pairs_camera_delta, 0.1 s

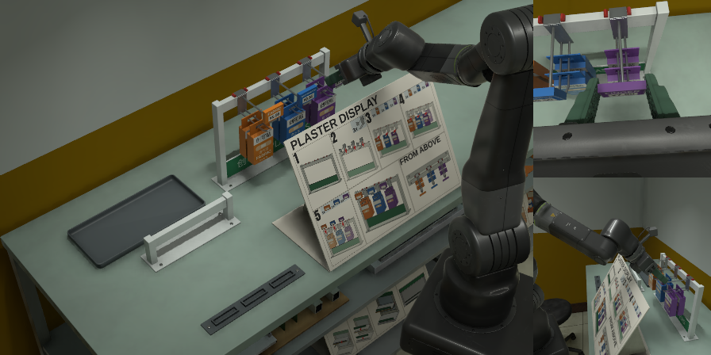R 163 -226 1890, -44 16 88, 77 -44 46, 49. Base. Camera 1363, -2 -74 -67

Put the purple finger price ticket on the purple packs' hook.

position x=+0 y=+0 z=+0 grip=+13 | base forward=+0 left=+0 turn_left=+0.0
